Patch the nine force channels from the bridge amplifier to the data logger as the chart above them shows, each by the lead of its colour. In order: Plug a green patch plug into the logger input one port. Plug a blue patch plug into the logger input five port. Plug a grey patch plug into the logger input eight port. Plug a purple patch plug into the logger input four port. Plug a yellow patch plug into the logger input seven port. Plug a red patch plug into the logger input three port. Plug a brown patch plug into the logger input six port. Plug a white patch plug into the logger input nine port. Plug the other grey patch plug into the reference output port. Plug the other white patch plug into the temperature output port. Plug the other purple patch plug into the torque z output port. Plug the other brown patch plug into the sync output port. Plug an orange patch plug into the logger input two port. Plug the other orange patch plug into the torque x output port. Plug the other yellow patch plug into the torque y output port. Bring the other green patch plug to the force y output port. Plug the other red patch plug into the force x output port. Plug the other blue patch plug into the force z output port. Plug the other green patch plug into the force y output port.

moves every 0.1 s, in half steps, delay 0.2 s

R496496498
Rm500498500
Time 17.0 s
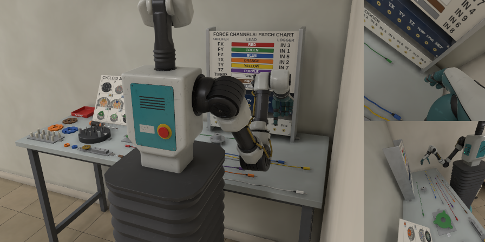C521 R600629578500600500541500591096t515488623i521606624m504606625r487607622l472604602e562640513

Ri498500500m500481499r500489501l500498501
R498496500i496500500m500456485r500458494l502476507
Ri495500500m502445462r502437467l506446496
Rm502460457r503450448l507440468
Ri498500500m502483470l505462455
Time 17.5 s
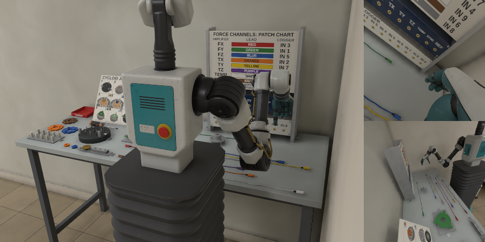C521 R600629578500600500541500591091t515488623i519605624m504583622r487589622l472597606e562640513

Rl501489465
Rm500499494l500500486
Rt500501500i500499500m500500495r500501495l500501494
R504506500t500512501i500489501
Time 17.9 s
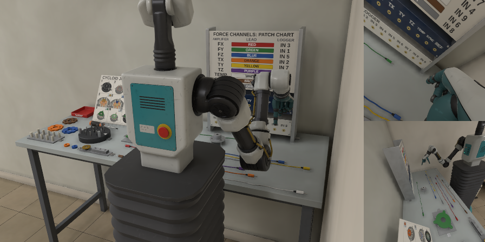C521 R600629578500600500541500591072t515488623i515605624m506543579r490539571l478538564e562640513

R518518500t500515501i500487501
R536538503t500513499i500485495
R551552503t500511493i500486487
R563568504500500498500t500513484i500487483
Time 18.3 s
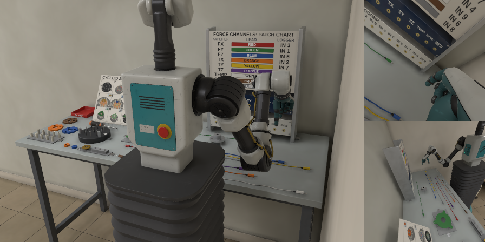C521 R601631579500600500541500591056t515498624i515595625m506543574r490540566l478539560e564640511

R573576505499502494500t501510485i501490489
R579582507499502488500t501510489i501490495
R579582507498504480500t501511496i501491499
R575578505498504474500t501511499i501495500
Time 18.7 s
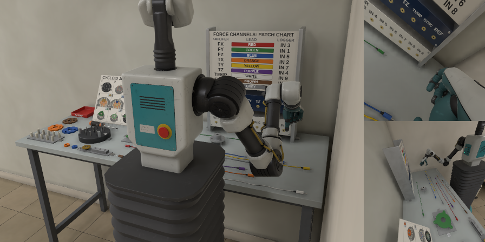C521 R616645580502600499542500591029t516515609i516576608m506543574r490540566l478539560e571641501

R569572506495506472500t501509500i501495500
R557556505496504476500t500501500i500498499
R543542504t500502497i502491496m500500498r500500498l501501498
R526524502499502492500t500500499i500498500m501500500r500500499l500501500
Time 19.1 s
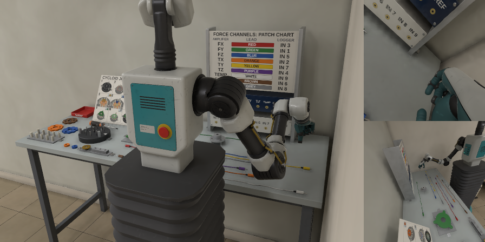C521 R630659581515599497544497590014t517527607i517568608m506543574r490540566l479539560e571641500

R510508501t501502500i500499501m500500501r500500501
R500498500502500498500t500505499i500496499m500501500r500500499l500500499
Rt501512496i502489495m500500497r500500497l500500497
Rt500500501i500501501m500500501r500500501l501500500
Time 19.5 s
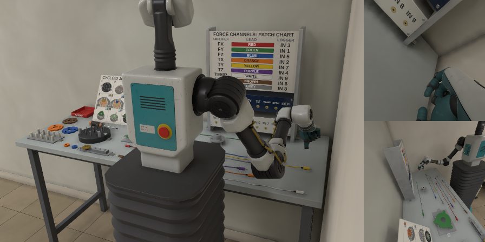C521 R636666581521598495545495589010t517528606i518564607m507543574r490540566l478539559e571641501

Ri499506503m500500502r500500502
R498484500l500500502e502486500
R498466500e500470500
R498452500e500454500
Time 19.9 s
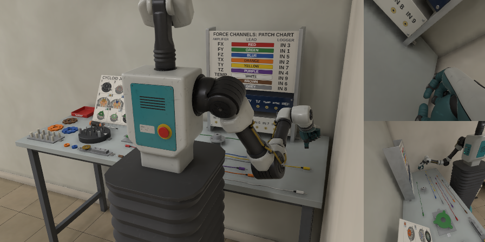C521 R636666581521598496544494589006t518532606i518562607m506543574r490540566l479539559e571641500

R496456498e500454498
R496470498e500466498
hold
hold
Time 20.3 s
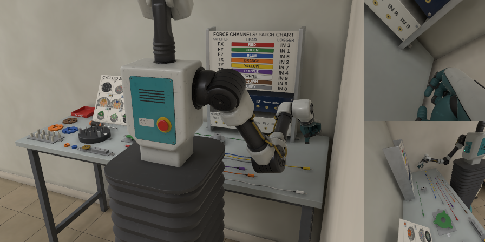C521 R636658582521598496544494589010t518530607i518565608m506544575r490540566l478539559e571634501

hold
hold
hold
hold
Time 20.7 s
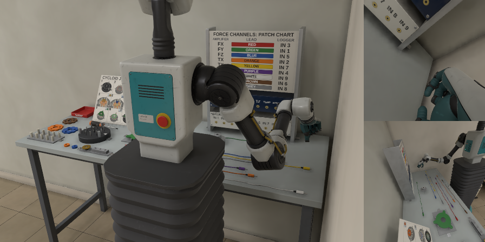C521 R636658581521598496544495589010t518530607i518565608m506544575r490540566l478539559e570632500

B501505500
B504515500
B507527500
B510538500
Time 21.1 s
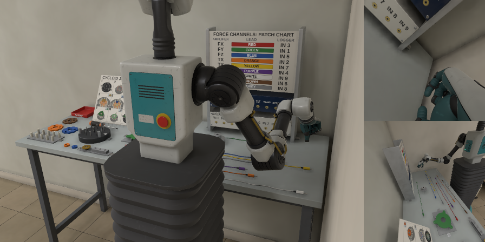C521 R636657582521598496544494589010t518530607i518565608m506544575r490540566l478539560e570632501

B512548500
B514556500
B516562499
B517564499
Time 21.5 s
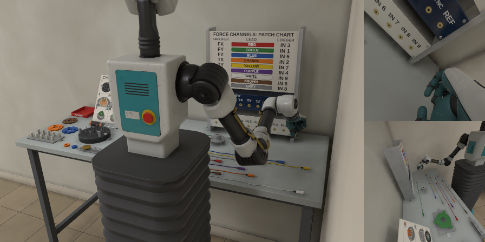C521 R621657593521598496544494589010t518530607i518565608m506544575r490540566l478539560e557633511

B516563500
B515561500
B514556500
B512548500
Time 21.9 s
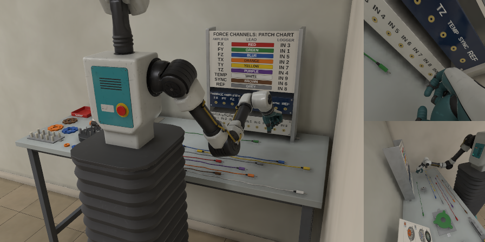C521 R600657611521598495545494589010t518530607i518565608m506544575r490540566l478539560e536633528

B510539500
B507529500
B504516500
hold
